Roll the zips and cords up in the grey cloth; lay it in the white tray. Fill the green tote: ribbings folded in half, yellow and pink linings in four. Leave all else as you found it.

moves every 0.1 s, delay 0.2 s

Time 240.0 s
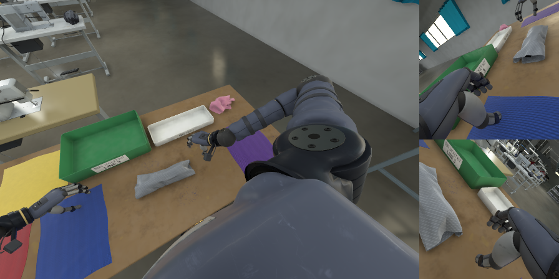C556 R487654340481598503414482547062t515509624i521586625m504587625r487587622l473588609e585567340 L365659282530592523460535415050t515485624i521421626m504421626r487420621l472418610e386596197 E460556

R512504506500490504500t500504500i500498500r500499500
R510503505500491503500t500499500i500499500m500499500r500499500
R508503504500493503500t500499500m500499500
R506502503500495502500
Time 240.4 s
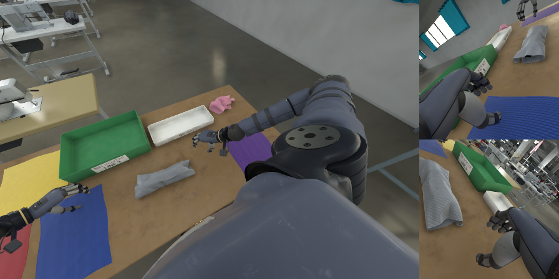C556 R493656343474597500408476530058t515512625i521584625m504585625r487586622l473587609e591566336 L365659282530592523460534415050t515485624i521421626m504421626r487420621l472418610e386596197 E460556

R503501501
hold
hold
hold
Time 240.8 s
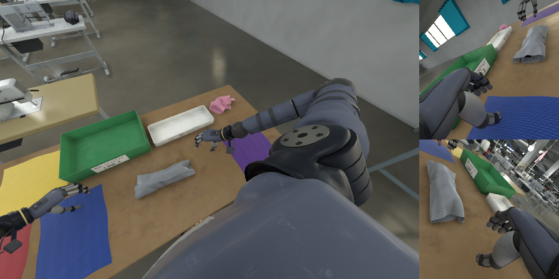C556 R495656344473596499407474526060t515510625i521584625m504585625r487585622l473587609e592567335 L364659282530592523460534415050t515485624i521421626m504421626r487420621l472418610e386596197 E460556

R498498499500501499500t500503500i500499500m500499500r500499500l500499500 L503498502499498501500m500501500l500501500
R496497498500503498500t500507500i500496500m500498500r500497500l500497500 L506496504498496502500t500499500i500502500r500502500l500502500
R493495497500505497500t500502500i500499500m500499500 L510495505497494503500i500501500m500502500
R492495495500506495500t500507500i500495500m500497500r500495500l500496500e486489513 L514493507496493504500t500497500i500503500m500503500r500503500l500502500e496491481
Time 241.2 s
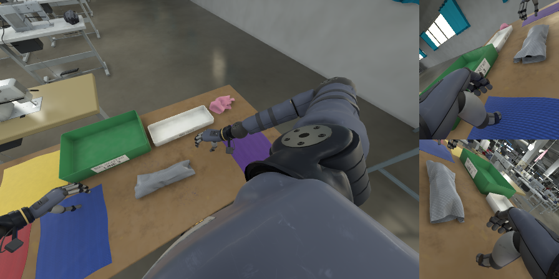C556 R494656344474597499407475528057t515512625i521583625m504584625r488584622l473586609e591565336 L366658283528593523461533414049t515485624i521421626m504421626r487420621l472419610e386596195 E460556

R491495494499507493500t500500499i500499500m500499500 L519492510494491505500t500495499i500503499m500502499l500502500
R489495494499509492500t500506500i500496500m500498500r500495500l500495500 L522491513493489506500t500497500m500503500r500503500
R487496493498510491500t500501500i500497500m500497500r500497500 L525492514492488506500t500497500i500503500l500502500
R487496493498510491500t500503500i500495500m500495500r500495500l500495500 L526492515492487505500t500493500i500505500m500503500r500504500l500504500
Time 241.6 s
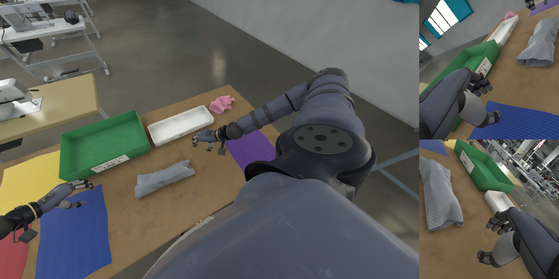C556 R490653342483598500409484538050t515516624i521580625m504582625r488579622l473582609e585562342 L373655287518597518471522407042t515481624i521425625m504424625r487423621l472421610e384591188 E460556

R486497493498509492500t500502500i500495500m500495500 L526494516492487504500t500499500i501500500m500501500
R485499493498509492500t500503500i500495500m500495500r500496500l500496500 L527496516491488504500t500494499i500503499m500503499r500503500l500503500
R485500492497510492500m500495500 L528498516491488504500t499500500i500501500m500502500
R485500492497510492500t500503500m500499500r500497500l500497500e467502512 L527500517491488504500t500497500i500503500m500501500r500502500l501502500
